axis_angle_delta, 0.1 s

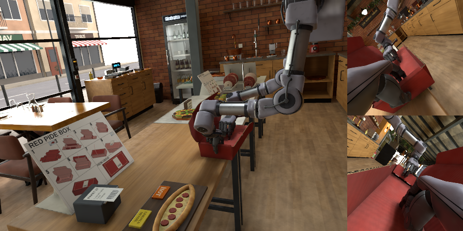R 407 0 813, 1 45 -89, 4 89 45, 0, tips 21 44 80, 21 49 125, 5 43 74, -11 40 66, -27 37 59. L 382 233 844, 8 -13 -99, -3 99 -14, 34, tips 15 -36 124, 24 -86 125, 5 -85 125, -11 -41 63, -27 -38 57. Base. Camera -37 1245 1339, 51 -81 -27, -86 -50 -11

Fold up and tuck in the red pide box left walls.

right position: -0.4 -0.2 -1.3; rotation: -0.95 -0.27 -0.12 1.3; thumb: 0.0 0.0 0.0; index: -0.1 -1.4 -0.7; middle: 0.0 0.0 0.0; ring: 0.0 0.0 0.0; little: 0.0 0.0 0.0
left position: -0.2 0.3 -0.1; rotation: -1.00 0.05 0.09 5.9; gripper: 1.8; thumb: 0.0 -0.4 -0.2; index: 0.0 0.3 0.0; middle: 0.0 0.2 0.0; ring: 0.0 0.1 0.1; little: 0.0 0.0 0.0
base: 0.0 0.0 0.0
